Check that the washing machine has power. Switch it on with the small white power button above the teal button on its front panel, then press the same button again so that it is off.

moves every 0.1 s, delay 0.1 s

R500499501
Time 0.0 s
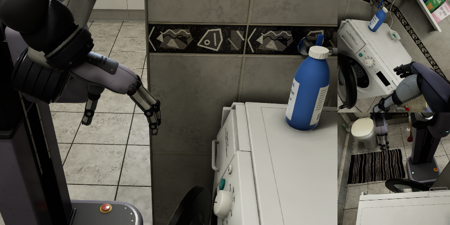C534 R482577356500600500600500497080t513490603i518589604m503590605r489590602e467527427

Rt506503501i500503499m500501500
Rt531522501i501508497m500508499r500503499
Rt548548489i503520488m500521494r499511496
Rt541569472i504526481m500528489r497523487
Rt509574461i504523481m500525486r496525483
Rt488552469i502514487m500517487
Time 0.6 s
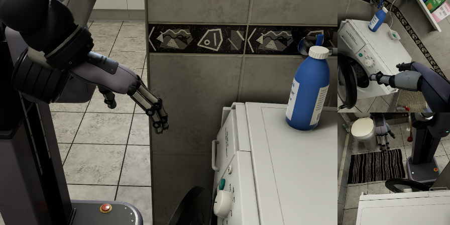C534 R482577356500600500600500497062t562533594i520606595m503610600r488602597e467526427

Ri501504496m501508493
Rt489509497i501502498m501501499r500503497
Rt494499505i501494505m500474516r500493506
Rt492491511i502486511m500428511r503454518
Rt486486513i502481513m501413475r505419497
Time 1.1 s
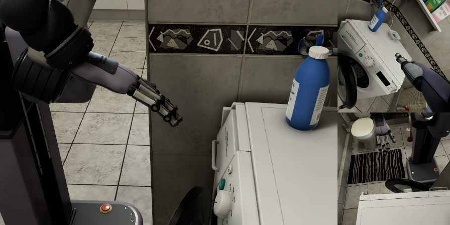C534 R482577356500600500600500497021t549584566i523616587m504619594r486618585e467526427

Rt481487509m501440452r506425462
Rt486491504i500491505r500461450
Rt493494502i500493503r500493469
Rt498497501m500500494r501501489
Rt499497501m500500495r501500496
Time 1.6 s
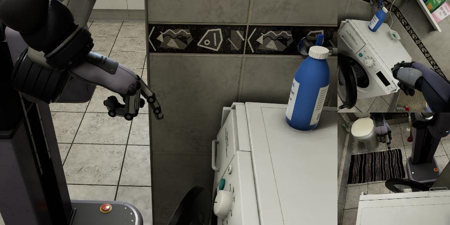C534 R482577356500600500600500497000t528568579i524595601m505533558r491531554e467526427

R502504502500499498500t500498500i500499501
R506512503502498494500t500499500
R512523505503496489500
R517532507505495484500
R521539509506494481500
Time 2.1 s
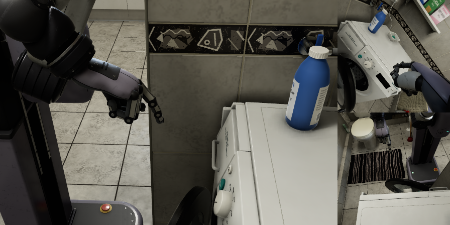C534 R484580357505600502600495499000t528566579i524593602m505533554r492531550e467526425

R522542511507494479500e499495469
R523543513507495479500e509501464
R523543515507495478500e512504460
R524544517506496478500
R525545519506497478500
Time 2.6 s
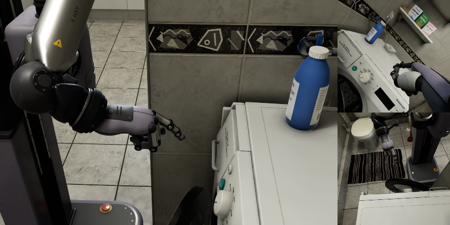C534 R494597361532594513594467505000t528566579i524592602m505533554r492531550e468525413

R525547522505498477500
R526550526504500477500
R526553531503502478500
R526554535502504480500e510542427
R524554540501506482500e511553429
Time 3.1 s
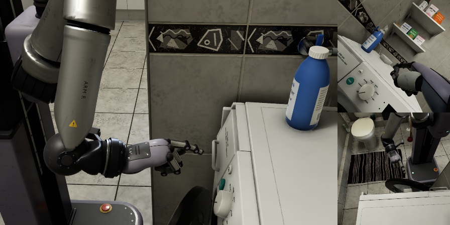C534 R505616371559578520579439504000t528566579i524592602m505533554r492531550e472531390

R521553543499509485500e513564435
R517548544498511489500e515570448
R514543543498513493500e512571457
R510534538498512496500e503565464
R507526532498511499500e495556469
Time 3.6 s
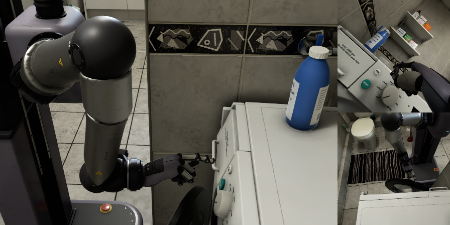C534 R514636387575565512566425495000t528566579i524592602m505533554r492531550e478556365

R504516522498507500500e492539478
R502508513
hold
R500501503500500500500
hold
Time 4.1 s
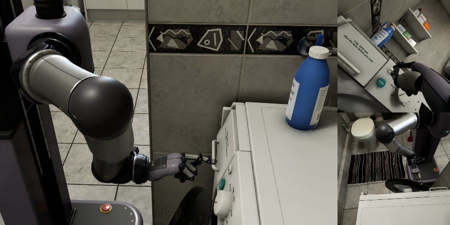C534 R516644395577564503564424490000t528566579i524592602m505533554r492531550e476571357

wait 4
R500499502
hold
hold
hold
R501499500
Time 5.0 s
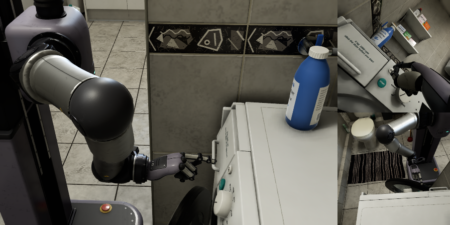C534 R516644396577564503564424490000t528566579i524592602m505533554r492531550e476572357

R507502498
R514505495
R518507495
R519506496
R517505498
R514503499
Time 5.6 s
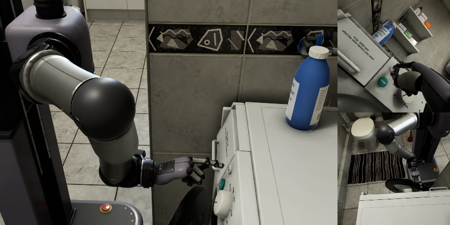C534 R521646394577564503564424490000t528566579i524592602m505533554r492531550e477572357

R509502500
R503500500
R495498501
R487496502i500501499
R486496503
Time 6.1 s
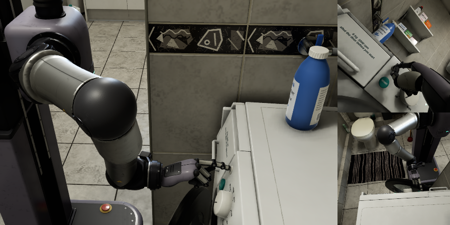C534 R524646393577564503564423490000t528566579i524592602m505533554r492531550e477572357

hold
R495498501
hold
hold
hold
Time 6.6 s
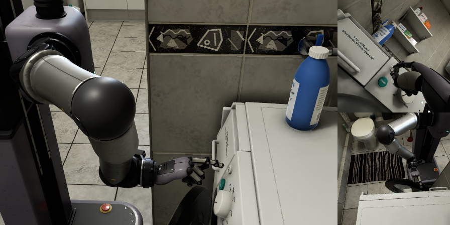C534 R520645394577564503564424490000t528566579i524593601m505533554r492531550e477572357

R505501500
R510503500
R513504500
R513503500
R509502500
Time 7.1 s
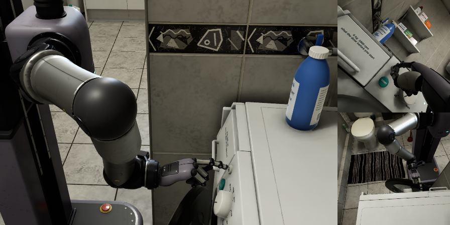C534 R523646394577564503564424490000t528566579i524593601m505533554r492531550e477572357

Ri500499501
hold
hold
R493498500500498501500
R481495498500496501500i500501500
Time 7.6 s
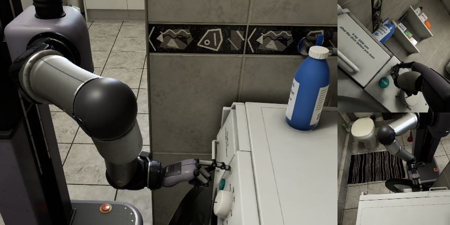C534 R524646394577563503563423490000t528566579i524591602m505533554r492531550e478572358

R463491492500493501500
R450488484500491501500
R444488473500489500500e483478496
R446489465500488500500e475478492
R454493463500489500500e473483490
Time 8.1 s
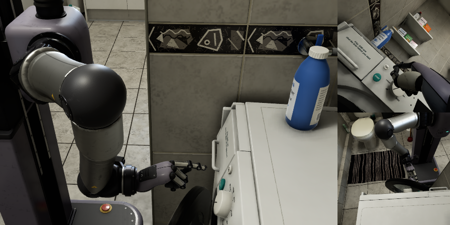C534 R508643388576564512565424497000t528566579i524593602m505533554r492531550e474566357

R464495466500491500500e476488491
R477498477e484493494
hold
hold
hold
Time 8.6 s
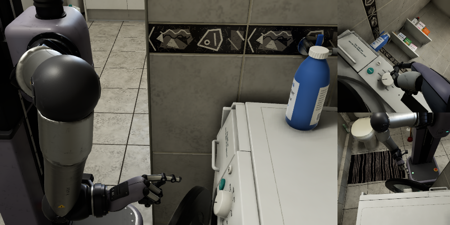C534 R497641377575564519564424503000t528566579i524593602m505533554r492531550e466561354

hold
hold
hold
hold
hold
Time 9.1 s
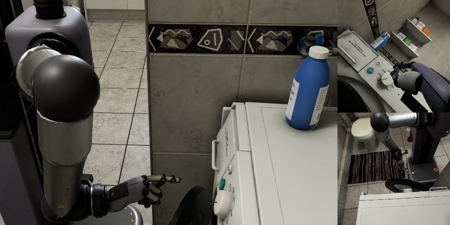C534 R496641377575564519565424503000t528566579i524593602m505533554r492531550e465561354

hold
hold
hold
hold
hold
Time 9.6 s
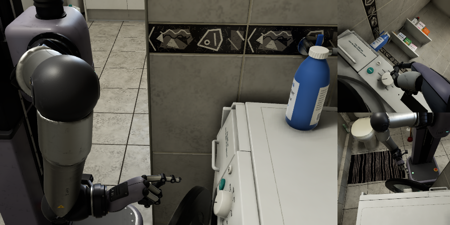C534 R496641377575564519565424503000t528566579i524593602m505533554r492531550e465561354

done
